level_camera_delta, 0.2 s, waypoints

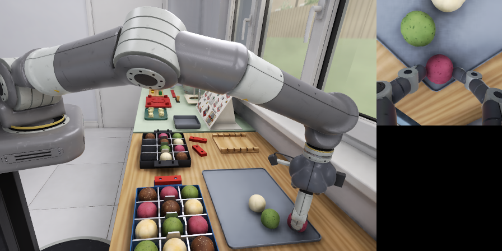R 314 418 454, 1 100 0, 55 0 83, 39, tips 0 -32 176, 30 122 159, 0 30 178, -30 124 157. Base. Camera 462, 2 37 93, 100 -5 0

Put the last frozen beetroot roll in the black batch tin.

R500500500500500500485t500500499i500500499m500497499r500497503 B500500500
